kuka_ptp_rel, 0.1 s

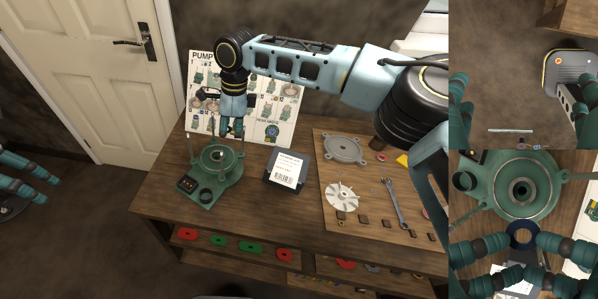R joints 105 7 -103 66 108 -86 62, 530 -5 179, -1 0 -100, 100 -10 0, 21, tips 19 -19 109, 19 19 109, -19 6 108, -19 -6 108. L joints 129 102 -101 129 -79 115 -60, 303 401 240, 1 0 -100, 0 -100 0, 112, tips 19 66 131, 19 -66 131, -19 -66 131, -19 66 131. Torso joints 619. Base. Head 2 48. Camera 131 5 557, 66 2 -75, 3 -100 0

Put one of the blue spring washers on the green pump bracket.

R: PTP_REL {A1 -1.19, A2 -1.24, A3 -1.09, A4 -1.16, A5 -0.26, A6 1.30, A7 -0.75}
R: GRIP(6.2)
